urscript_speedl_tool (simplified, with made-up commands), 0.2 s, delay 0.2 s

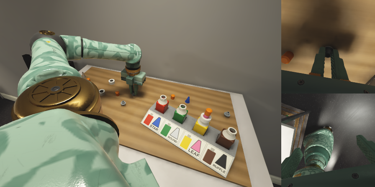R 403 229 -238, 0 100 0, 24 1 -97, 110. L -35 459 525, -1 100 0, 91 1 -40, 13. Base. Head 63 42. Camera 497, 0 67 74, 100 0 0

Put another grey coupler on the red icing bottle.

right: speedl(in_tool([0.000, 0.000, 0.000, 0.00, 0.00, 0.00]), a=5)
right: rq_move(0)
left: speedl(in_tool([-0.032, 0.088, -0.134, 0.00, 0.00, 0.00]), a=5)
left: rq_move(233)
set_base([0.000, 0.000, 0.00])
set_head([0.00, 0.00])
